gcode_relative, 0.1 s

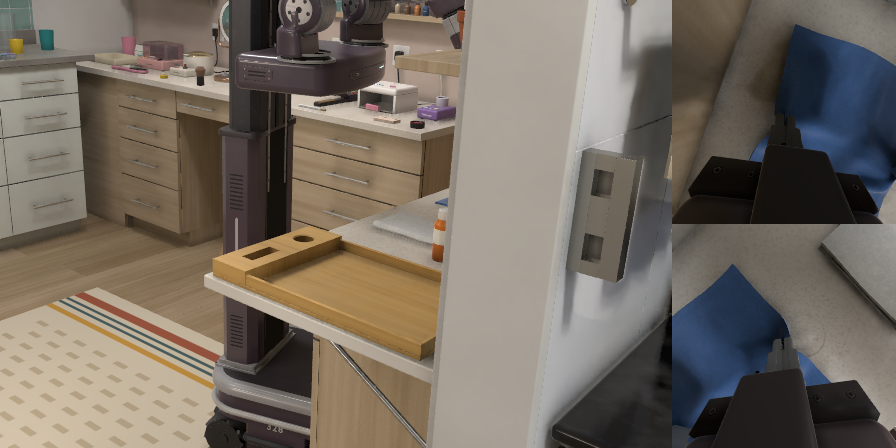R 539 -248 865, 30 -37 -88, -77 -63 0, 3. L 611 -60 866, 44 -7 -90, -14 -99 0, 3. Base. Camera 752 -1770 1311, -34 88 -32, 93 37 4

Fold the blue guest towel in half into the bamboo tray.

T1 G91 G1 X-8.7 Y2.7 Z15.5 A0.0 B0.0 C0.0 S1.2
T2 G91 G1 X-9.1 Y3.0 Z16.5 A0.0 B0.3 C0.0 S0.4
